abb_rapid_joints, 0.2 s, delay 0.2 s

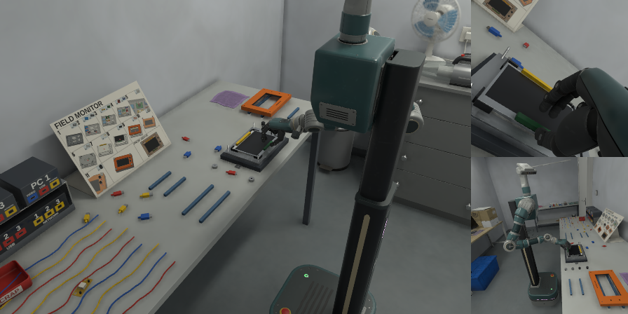R joints -35 24 -12 128 -26 -35 44, 366 -161 868, 41 0 -91, 91 0 41, 20, tips 15 30 124, 24 64 126, 6 64 125, -10 40 66, -22 39 60. Torso joints 802. Base. Camera -233 1048 1715, 44 -70 -57, -85 -52 -2
MoveAbsJ [-34.9,23.9,-12.3,127.8,-26.3,-34.7,44.4], vmax, fine, tool0;
g_MoveTo 19.7;
Set_thumb [15.1,29.5,124.2];
Set_index [23.7,64.2,125.7];
Set_middle [5.9,64.2,125.5];
Set_ring [-10.0,40.3,66.4];
Set_little [-21.6,39.1,60.0];
Set_torso [802.1];
Set_base [0.0,0.0,0.0];

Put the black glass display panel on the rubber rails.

MoveAbsJ [-35.3,21.4,-11.8,124.8,-29.0,-31.5,45.1], vmax, fine, tool0;
g_MoveTo 19.8;
Set_thumb [15.1,28.9,124.1];
Set_middle [5.9,64.3,125.5];
Set_ring [-10.0,40.4,66.4];
Set_little [-21.5,39.2,60.0];
Set_base [-0.1,-0.1,0.0];
